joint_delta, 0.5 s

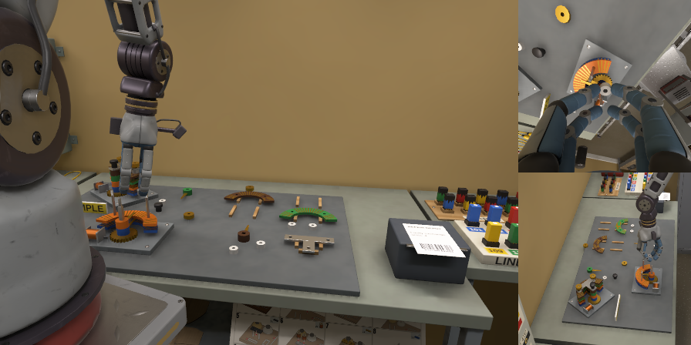R joints -21 29 126 19 30 140, 608 191 139, -13 13 -98, -72 -69 0, 14, tips 19 -13 147, 18 16 148, -18 11 146, -18 -11 146. Torso joints 498. Base. Camera 84 -312 388, 87 38 -31, 40 -92 1

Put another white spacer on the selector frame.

R415526446550487728487t500506499i500493498m500498499r500501499 B500500500
